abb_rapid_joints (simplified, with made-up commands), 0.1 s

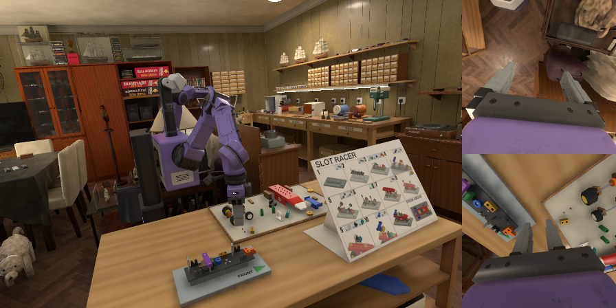R joints 154 21 -91 102 50 -72 -60, 112 -674 100, 0 0 -100, 44 90 0, 29. L joints 168 -13 -40 93 51 -104 -7, 417 404 288, 0 0 -100, 0 100 0, 94. Torso joints 660. Base. Camera -164 -1340 492, 36 90 -24, 91 -39 -9
T_ROB_R: MoveAbsJ [153.8,20.9,-90.6,102.0,50.4,-71.8,-60.4], v10, fine, tool0;
T_ROB_R: g_MoveTo 29.0;
T_ROB_L: MoveAbsJ [167.9,-13.4,-39.8,92.9,50.7,-104.3,-6.6], v10, fine, tool0;
T_ROB_L: g_MoveTo 94.0;
Set_torso [659.6];
Set_base [0.0,0.0,0.0];

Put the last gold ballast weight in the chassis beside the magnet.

T_ROB_R: MoveAbsJ [155.1,19.0,-87.8,104.3,47.5,-69.4,-69.5], v150, fine, tool0;
Set_base [-0.2,0.0,0.0];
